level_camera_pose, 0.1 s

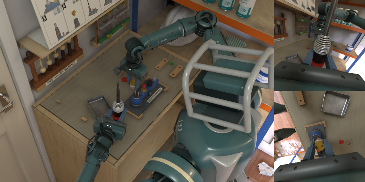R 25 1069 955, 1 100 0, -80 1 60, 29. L -30 1012 767, 31 9 95, 95 0 -31, 35. Base. Camera 2101, 3 76 65, 100 -4 0
R506767489501600500420501560029 L492753442531509595595500469035 B500500500

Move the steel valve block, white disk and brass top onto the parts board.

R496771493500600500420501560020 L492753442531509595595500469026
